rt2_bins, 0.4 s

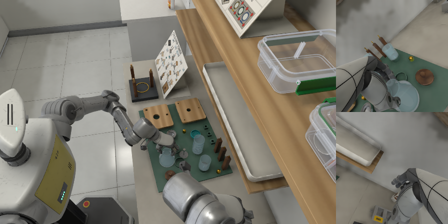R 658 -170 529, 0 0 -100, 100 0 0, 104, tips 9 -10 133, 25 112 135, 7 113 135, -11 113 131. L 514 253 109, 0 0 -100, -100 5 0, 41, tips 14 -22 134, 25 -79 135, 7 -80 135, -11 -44 68. Base. Camera 510 -342 1200, 1 62 -78, 100 -1 0

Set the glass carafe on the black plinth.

0 128 128 128 128 128 128 0 128 128 128 128 128 128 128 128 128 128 128 128 128 127 147 128 128 128 191 128 127 128 128 129 128 127 129 128 128 127 125 128 128 128
